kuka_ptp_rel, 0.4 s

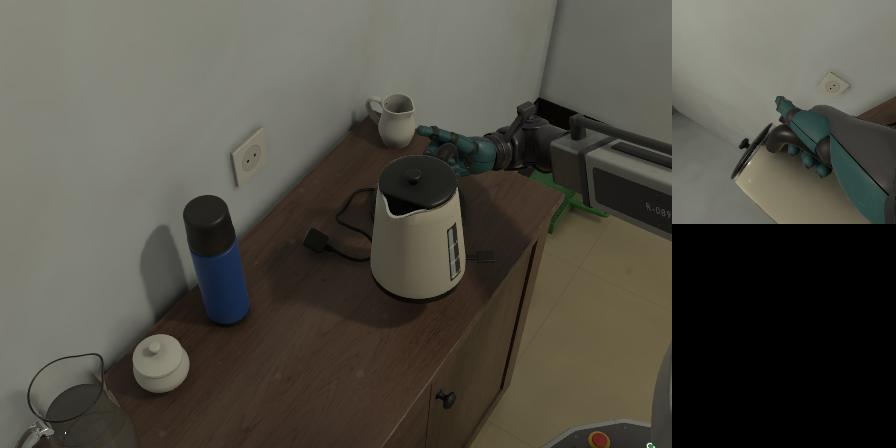R joints 25 66 61 99 -96 -18, 557 4 1039, -24 95 20, 97 24 3, 0, tips 64 95 79, 21 39 78, 5 32 68, -11 29 64, -28 41 74. Torso joints 702. Camera 137 808 1959, 41 -52 -75, -81 -58 -4

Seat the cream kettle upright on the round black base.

PTP_REL {A1 4.94, A2 2.87, A3 46.1, A4 -0.88, A5 -3.46, A6 3.29}
SET_ring({ring_x 0.2, ring_y 0.3, ring_z -1.3})
SET_little({little_x 0.2, little_y -1.0, little_z -1.9})
